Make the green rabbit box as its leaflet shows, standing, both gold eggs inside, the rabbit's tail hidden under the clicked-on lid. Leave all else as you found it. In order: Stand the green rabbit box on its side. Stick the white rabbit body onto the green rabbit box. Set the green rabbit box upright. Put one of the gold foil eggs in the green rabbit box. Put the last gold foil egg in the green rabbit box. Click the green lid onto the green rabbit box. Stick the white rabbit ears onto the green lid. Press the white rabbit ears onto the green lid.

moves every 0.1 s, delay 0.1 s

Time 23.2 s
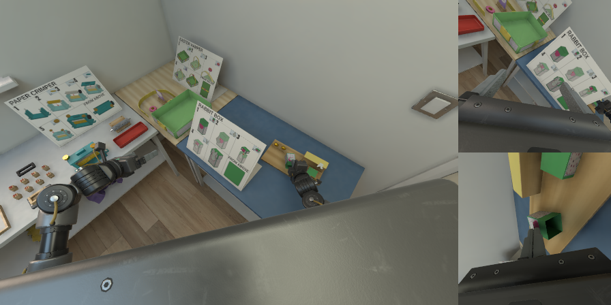C559 R586700358509557582494582444000e609632252 L416652340530556577593465489110e394632228

R500502500489500501500
R500502500489500501500
R500502500488500502500
R499501500488499502500
R500501500488499501500
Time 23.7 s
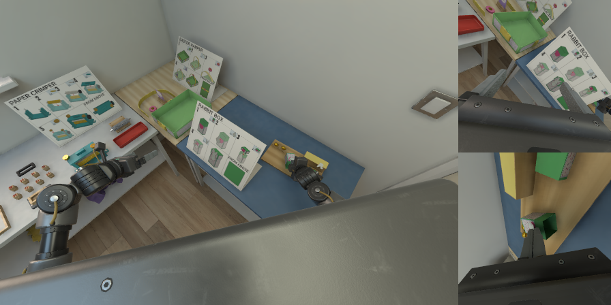C559 R586701358507572569492569428000e613630256 L416652340530556577593465489110e394632228

R500501500489500501500
R500501500491500501500
R500500500492500501500
hold
R500500500
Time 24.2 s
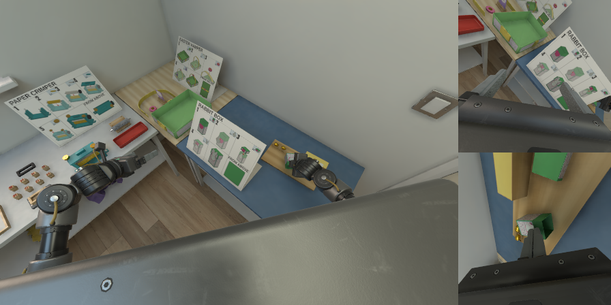C559 R586701358506583556491556418000e613630261 L416652340530556577593465489110e394632228

R500500500504500500500
R500499500508500500500
R500498499509500499500
R500498499509500499512
R500499500506500499500
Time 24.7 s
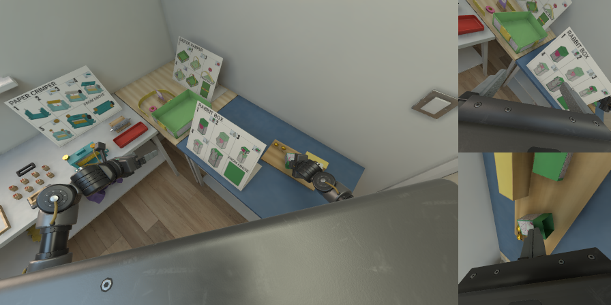C559 R586701358507577563492564423000e613630257 L416652340530556577593465489110e394632228

R500500500
hold
R500499499
R500497497
R500495495
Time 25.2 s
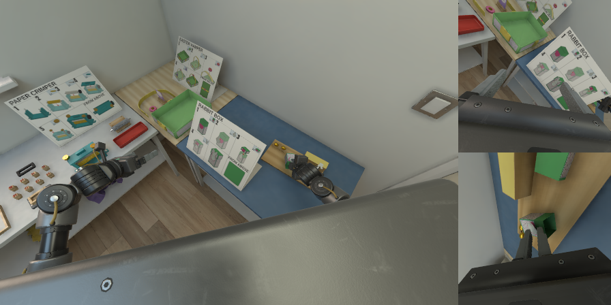C559 R586700357507575566492567426012e614630256 L416652340530556577593465489110e394632228

R500494498501502500500
R500494503501505500500
R501497511502510500500
R502500517502513499500
R503503520502513499500
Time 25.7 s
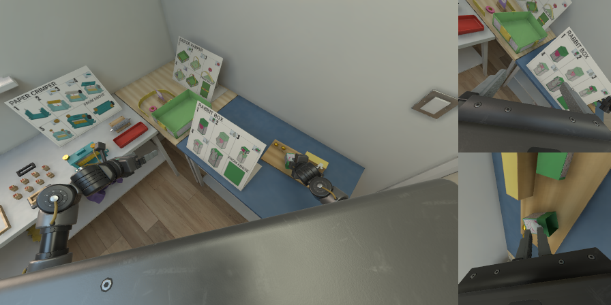C559 R586698360513573567485568428012e609632258 L416652340530556577593465489110e394632228

R503503519503512499500
R502505512502508499500
R501508505501504499500
R501509501
R501507500
